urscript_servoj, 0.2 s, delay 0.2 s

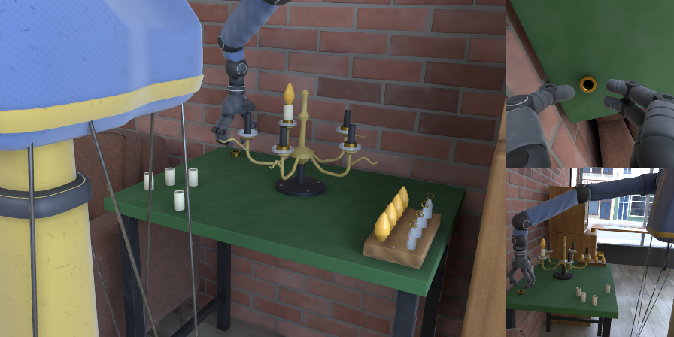R joints 80 -15 -119 43 -65 12 -13, 861 235 45, -1 0 -100, -97 26 1, 48, tips 0 -36 159, 15 34 160, -15 34 161. Torso joints 839. Base. Camera -544 -728 520, 80 51 -32, 54 -84 2
servoj([1.4004, -0.2535, -2.0780, 0.7452, -1.1266, 0.2167, -0.2213])
rq_move(175)
set_thumb([0.000, -0.036, 0.159])
set_index([0.015, 0.034, 0.160])
set_middle([-0.015, 0.034, 0.161])
set_torso([0.839])
set_base([0.000, 0.000, 0.0000])

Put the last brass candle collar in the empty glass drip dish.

servoj([1.3691, -0.2705, -2.0975, 0.6952, -1.1053, 0.2169, -0.2409])
rq_move(189)
set_thumb([0.000, -0.032, 0.159])
set_index([0.015, 0.029, 0.160])
set_middle([-0.015, 0.030, 0.161])
set_base([0.000, 0.000, 0.0001])
